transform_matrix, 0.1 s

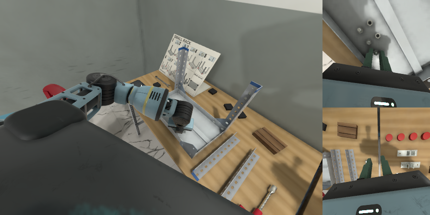R 407 -420 237, 32 -10 -94, -27 -96 1, 26. L 471 110 22, 25 5 -97, 26 -97 2, 19. Base. Head 28 49. Camera 132 37 576, 58 31 -75, 47 -88 0
right matrix: 0.909 -0.265 0.321 0.407 -0.247 -0.964 -0.096 -0.420 0.335 0.008 -0.942 0.237; gripper: 0.026
left matrix: 0.933 0.260 0.248 0.471 0.255 -0.966 0.051 0.110 0.253 0.015 -0.967 0.022; gripper: 0.019
base: 0.000 0.000 0.000
head: 0.494 0.850

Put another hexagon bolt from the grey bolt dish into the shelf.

right matrix: 0.909 -0.265 0.321 0.408 -0.247 -0.964 -0.096 -0.420 0.335 0.008 -0.942 0.237
left matrix: 0.933 0.262 0.248 0.472 0.257 -0.965 0.052 0.110 0.253 0.015 -0.967 0.023
